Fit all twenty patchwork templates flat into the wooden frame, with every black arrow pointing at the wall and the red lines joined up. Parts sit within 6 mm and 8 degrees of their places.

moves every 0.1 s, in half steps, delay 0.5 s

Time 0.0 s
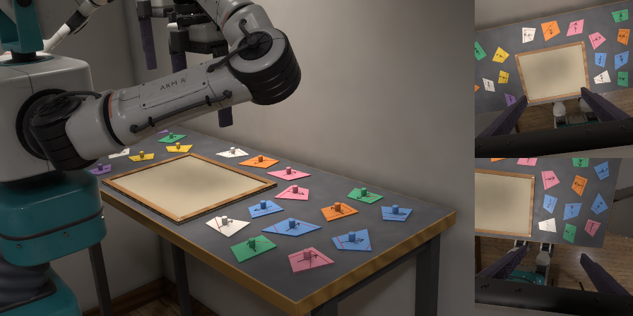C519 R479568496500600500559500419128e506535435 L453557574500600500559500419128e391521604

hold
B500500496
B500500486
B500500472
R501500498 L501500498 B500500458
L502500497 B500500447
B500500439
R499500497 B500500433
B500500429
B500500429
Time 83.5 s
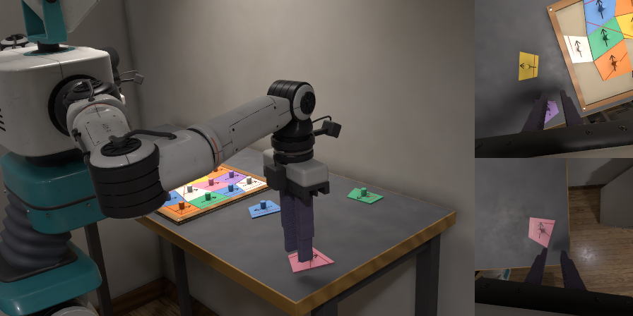C519 R517620457500600500546500411032e464560405 L404620616500600500546500411032e334547644

R499500497
hold
hold
hold
R500518500 L500518500
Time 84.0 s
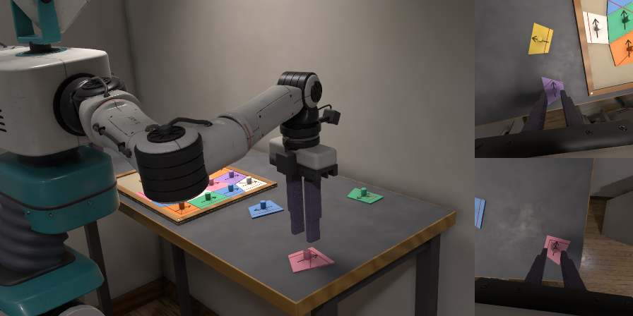C519 R521620470500600500555500417032e474560412 L391620615500600500555500417032e318547635

R501536498 L500534500
R501540498 L500538500
R501534498 L501534498
R500526500 L500526500
R500516500 L500518500
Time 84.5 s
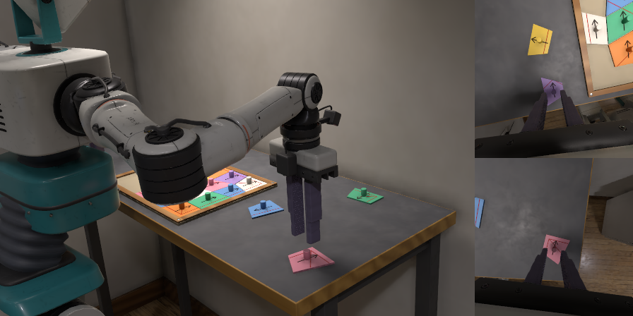C519 R521620469500600500555500417032e473560412 L391621615500600500555500417032e319547635

R500506500
hold
hold
R500500500500500500468
hold
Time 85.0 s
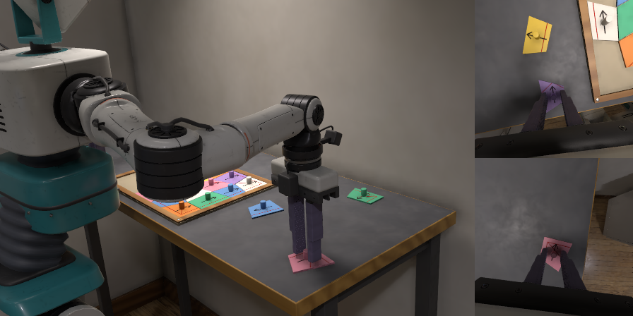C519 R521630469500600500555500417032e473560412 L391630615500600500555500417032e320549636

hold
hold
hold
hold
R500492500
R500474500
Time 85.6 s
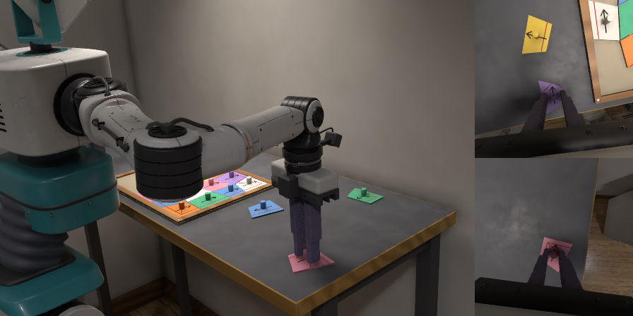C519 R521630469500600500555500417014e473560412 L391630615500600500555500417032e320550636

R496462507
R490460517e509504505
R482466540500498500500e523504513
R471474566e540496523
R462482586500496500500e553490533
R451492601e567486548
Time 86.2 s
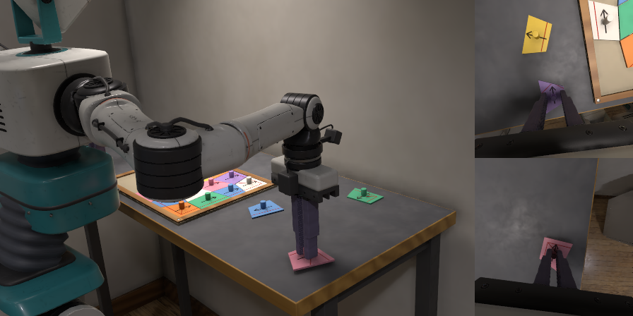C519 R521627469500600500555500417012e473559412 L391630615500600500555500417032e320550636

R448496611502496501500e577484563
R447498612501496503500
R447498612501496503500
R449500613502496501500
R449500613503496499500e565474611
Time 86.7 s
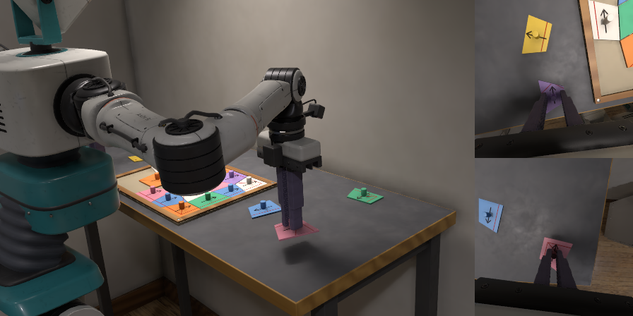C519 R515619483501600500557499418012e481559417 L391630615500600500555500417032e320550636

R449498613502496501500e557474618
R449496613502496501500
R449500613502496501500
R449500613502496501500
R449498613504494500500e503488627
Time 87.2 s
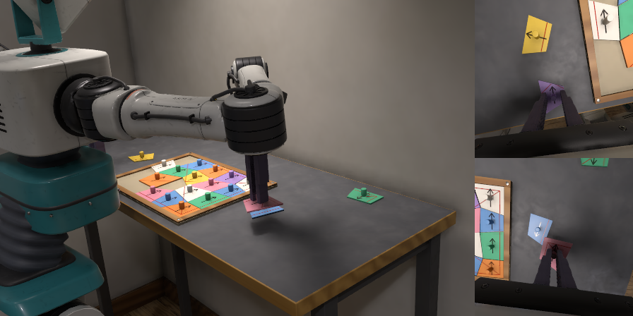C519 R501618514500600499560499420012e504554440 L391630615500600500555500417032e320550636

R449498613e491488624
R450498614502496501500e481490621
R450498614502496501500e469498623
R450498614503496499500e460500613
R450498614503496499500e450498607
